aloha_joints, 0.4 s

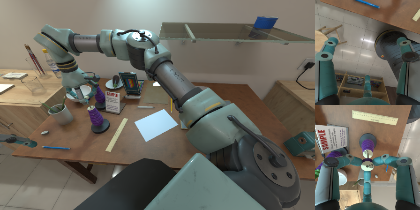R joints 106 13 -100 63 -110 111 89, 601 -78 200, 0 0 -100, -24 97 -1, 27, tips 0 -22 131, 19 10 131, -19 10 131. L joints 108 41 -94 104 -114 116 -66, 480 201 210, 0 0 -100, 0 -100 0, 142, tips 0 82 147, 71 -41 147, -71 -41 147. Torso joints 256. Base. Head -41 43. Camera 89 -54 547, 55 -48 -69, -66 -75 0
[1.886, 0.714, -1.643, 1.809, -1.982, 2.017, -1.145, 1.00, 0.000, 0.082, 0.147, 0.071, -0.041, 0.147, -0.071, -0.041, 0.147, 1.847, 0.222, -1.749, 1.099, -1.918, 1.939, 1.556, 0.19, 0.000, -0.022, 0.131, 0.019, 0.010, 0.131, -0.019, 0.010, 0.131, 0.256, 0.000, 0.000, 0.000, -0.719, 0.751]

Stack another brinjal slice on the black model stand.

[1.886, 0.713, -1.643, 1.809, -1.982, 2.017, -1.145, 1.00, 0.000, 0.082, 0.147, 0.071, -0.041, 0.147, -0.071, -0.041, 0.147, 1.836, 0.227, -1.746, 1.112, -1.922, 1.928, 1.569, 0.09, 0.000, -0.020, 0.130, 0.014, 0.007, 0.128, -0.014, 0.008, 0.129, 0.256, 0.000, 0.000, 0.000, -0.719, 0.751]
